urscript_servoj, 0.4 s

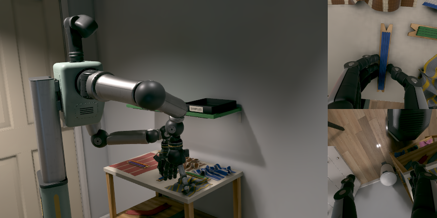R joints 85 78 -109 127 -71 -15 47, 348 -369 148, 0 0 -100, 0 100 0, 126, tips 0 -75 145, 23 74 147, 0 74 147, -23 74 147. L joints 11 -4 -29 86 18 -97 125, 489 46 18, 0 0 -100, 40 -92 0, 18, tips 0 19 145, 23 -16 146, 0 -16 146, -23 -16 147. Torso joints 836. Base. Camera -218 -1583 701, 39 90 -18, 91 -41 -6
servoj([1.4851, 1.3545, -1.8961, 2.2083, -1.2455, -0.2547, 0.8157]) # right
rq_move(0) # right
set_thumb([0.000, -0.075, 0.145]) # right
set_index([0.023, 0.074, 0.147]) # right
set_middle([0.000, 0.074, 0.147]) # right
set_ring([-0.023, 0.074, 0.147]) # right
servoj([0.1928, -0.0621, -0.5015, 1.4989, 0.3078, -1.7005, 2.1821]) # left
rq_move(220) # left
set_thumb([0.000, 0.019, 0.145]) # left
set_index([0.023, -0.016, 0.146]) # left
set_middle([0.000, -0.016, 0.146]) # left
set_ring([-0.023, -0.016, 0.147]) # left
set_torso([0.836])
set_base([0.000, 0.000, 0.0000])

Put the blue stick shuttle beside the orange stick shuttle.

servoj([0.1985, -0.0564, -0.5093, 1.5210, 0.3119, -1.7273, 2.1856]) # left
rq_move(253) # left
set_thumb([0.000, 0.010, 0.142]) # left
set_index([0.023, -0.011, 0.145]) # left
set_middle([0.000, -0.013, 0.145]) # left
set_ring([-0.023, -0.011, 0.145]) # left
